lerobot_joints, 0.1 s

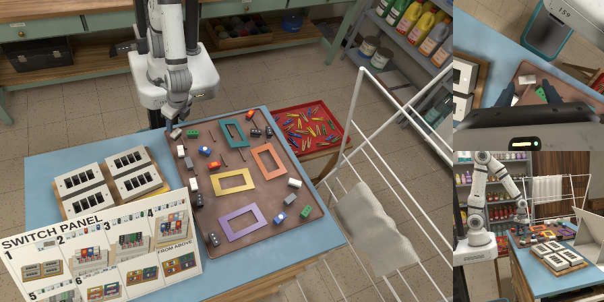R joints 4 9 142 -5 34 144, 349 -34 936, -10 -5 -99, -58 81 2, 58. Torso joints 505. Base. Camera 1052 -190 1779, -51 28 -81, 35 93 10
{"j1.pos": 4.5, "j2.pos": 9.0, "j3.pos": 142.2, "j4.pos": -5.4, "j5.pos": 34.2, "j6.pos": 144.4, "grip.pos": 52, "t1.pos": 504.8, "forward.pos": 0.0, "left.pos": 0.0, "turn_left.pos": 0.0}

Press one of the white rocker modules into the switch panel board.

{"j1.pos": 4.6, "j2.pos": 10.0, "j3.pos": 142.5, "j4.pos": -5.6, "j5.pos": 32.8, "j6.pos": 144.5, "grip.pos": 52, "t1.pos": 504.8, "forward.pos": -0.2, "left.pos": 0.0, "turn_left.pos": 0.0}
